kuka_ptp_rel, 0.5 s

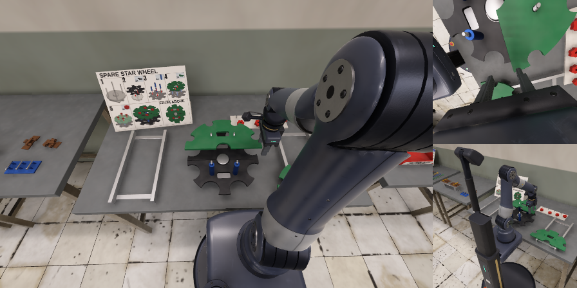R joints 9 16 110 1 54 -97, 383 -49 187, 0 1 -100, 100 -4 0, 50. Torso joints 539. Base. Head -3 54. Camera 13 150 734, 58 -3 -81, -5 -100 0

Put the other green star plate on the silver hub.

PTP_REL {A1 20.36, A2 2.52, A3 3.55, A4 -0.06, A5 -6.08, A6 -20.32}
